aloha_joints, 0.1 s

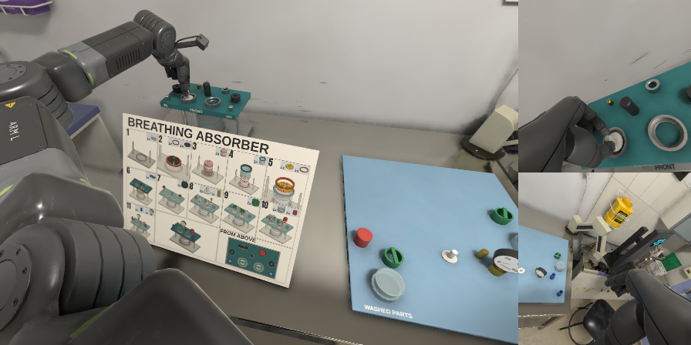R joints 122 65 -60 94 89 -115 28, 364 -385 484, 0 0 -100, 100 0 0, 96, tips 15 -12 123, 21 106 124, 4 106 125, -13 107 122, -28 104 102. L joints 120 82 -118 69 72 -61 34, 447 704 186, 0 3 -100, -73 -69 -2, 0, tips 15 -37 124, 16 -59 125, 7 -45 63, -10 -43 56, -22 -41 51. Torso joints 376. Base. Head 41 45. Camera 52 55 549, 53 46 -71, 66 -75 0
[2.098, 1.424, -2.056, 1.196, 1.256, -1.064, 0.595, 0.00, 0.015, -0.037, 0.124, 0.016, -0.059, 0.125, 0.007, -0.045, 0.063, -0.010, -0.043, 0.056, -0.022, -0.041, 0.051, 2.126, 1.135, -1.049, 1.638, 1.559, -2.009, 0.490, 1.00, 0.015, -0.012, 0.123, 0.021, 0.106, 0.124, 0.004, 0.106, 0.125, -0.013, 0.107, 0.122, -0.028, 0.104, 0.102, 0.376, 0.000, 0.000, 0.000, 0.720, 0.787]

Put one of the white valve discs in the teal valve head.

[2.085, 1.424, -2.058, 1.194, 1.258, -1.049, 0.599, 0.00, 0.016, -0.044, 0.122, 0.017, -0.052, 0.123, 0.007, -0.045, 0.062, -0.011, -0.043, 0.056, -0.021, -0.041, 0.051, 2.126, 1.135, -1.049, 1.638, 1.559, -2.009, 0.490, 1.00, 0.015, -0.012, 0.123, 0.021, 0.106, 0.124, 0.004, 0.106, 0.125, -0.013, 0.107, 0.122, -0.028, 0.104, 0.102, 0.376, 0.000, 0.000, -0.001, 0.719, 0.787]
